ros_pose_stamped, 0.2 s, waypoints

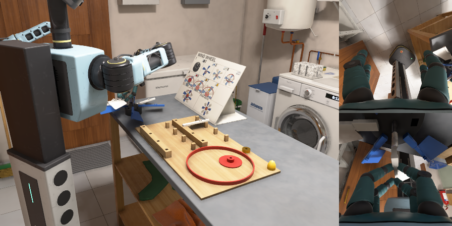R 386 37 102, -62 9 -78, -16 -99 1, 5, tips 18 -11 130, 19 11 131, -19 2 129, -19 -8 130. L 349 402 216, 0 0 -100, 57 -82 0, 112, tips 19 66 131, 19 -66 131, -19 -66 131, -19 66 131. Base. Camera -609 -862 553, 78 50 -37, 54 -84 0
right_pose: {position: {x: 0.3863, y: 0.0370, z: 0.1021}, orientation: {x: -0.941, y: 0.075, z: 0.329, w: 0.023}}
right_gripper: {position: 0.0049}
right_thumb: {thumb_x: 0.0176, thumb_y: -0.0105, thumb_z: 0.1303}
right_index: {index_x: 0.0186, index_y: 0.0105, index_z: 0.1306}
right_middle: {middle_x: -0.0186, middle_y: 0.0017, middle_z: 0.1292}
right_ring: {ring_x: -0.0186, ring_y: -0.0076, ring_z: 0.1297}
left_pose: {position: {x: 0.3487, y: 0.4020, z: 0.2159}, orientation: {x: -0.954, y: -0.300, z: 0.000, w: 0.001}}
left_gripper: {position: 0.1117}
left_thumb: {thumb_x: 0.0186, thumb_y: 0.0661, thumb_z: 0.1311}
left_index: {index_x: 0.0186, index_y: -0.0661, index_z: 0.1310}
left_middle: {middle_x: -0.0186, middle_y: -0.0661, middle_z: 0.1310}
left_ring: {ring_x: -0.0186, ring_y: 0.0661, ring_z: 0.1310}
base: {forward: 0.0000, left: 0.0000, turn_left: 0.000}

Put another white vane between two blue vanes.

right_pose: {position: {x: 0.3863, y: 0.0370, z: 0.0959}, orientation: {x: -0.941, y: 0.091, z: 0.326, w: 0.003}}
right_gripper: {position: 0.0000}
right_thumb: {thumb_x: 0.0178, thumb_y: 0.0155, thumb_z: 0.1152}
right_index: {index_x: 0.0196, index_y: -0.0294, index_z: 0.1006}
right_middle: {middle_x: -0.0186, middle_y: -0.0315, middle_z: 0.1010}
right_ring: {ring_x: -0.0186, ring_y: 0.0267, ring_z: 0.1029}
left_pose: {position: {x: 0.3486, y: 0.4019, z: 0.2160}, orientation: {x: -0.954, y: -0.300, z: 0.001, w: 0.000}}
base: {forward: 0.0000, left: 0.0001, turn_left: 0.000}
